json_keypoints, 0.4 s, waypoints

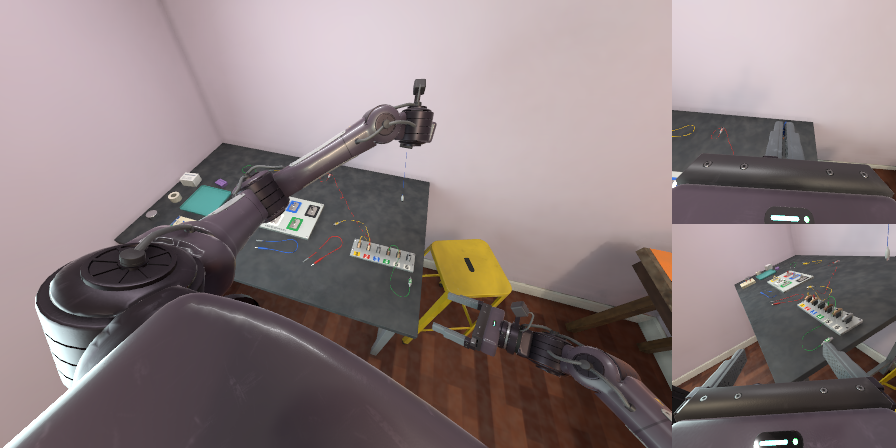R 441 -100 917, 3 92 -39, 97 -13 -22, 110. L 757 206 1189, 82 26 -51, 29 -96 -2, 4. Base. Camera 120 40 1537, 52 34 -78, 55 -84 0
{"right": {"points": [436.7, -210.7, 964.0, 377.8, -92.0, 931.4, 503.4, -108.7, 902.5]}, "left": {"points": [659.0, 174.7, 1250.5, 760.8, 195.2, 1189.2, 753.8, 217.8, 1189.7]}, "base": [0.0, 0.0, 0.000]}

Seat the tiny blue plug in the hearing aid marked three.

{"right": {"points": [436.1, -210.4, 964.4, 377.2, -91.8, 931.7, 502.8, -108.5, 902.9]}, "left": {"points": [662.4, 170.2, 1250.1, 765.2, 190.9, 1190.9, 759.5, 210.1, 1191.1]}, "base": [0.1, 0.0, 0.000]}
